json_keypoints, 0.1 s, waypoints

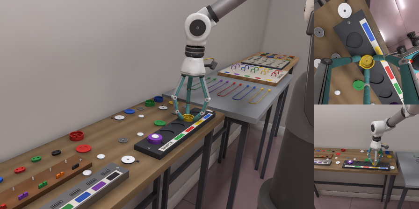R 383 -410 28, 0 0 -100, -52 85 0, 36, tips 0 -24 199, 22 13 200, -20 12 199. Base. Camera 21 338 374, 51 -78 -35, -82 -56 6
{"arm": {"points": [382.5, -409.8, 148.1, 397.3, -434.0, 28.2, 368.0, -386.6, 28.0], "thumb": [0.0, -23.8, 199.0], "index": [22.1, 13.4, 199.7], "middle": [-19.8, 12.2, 199.3]}, "base": [0.0, 0.0, 0.000]}

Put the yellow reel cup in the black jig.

{"arm": {"points": [382.4, -410.1, 152.2, 398.3, -436.2, 32.3, 367.0, -384.9, 32.0], "thumb": [0.0, -26.5, 198.6], "index": [23.1, 14.4, 199.7], "middle": [-22.4, 13.7, 198.4]}, "base": [-0.2, -0.6, 0.000]}
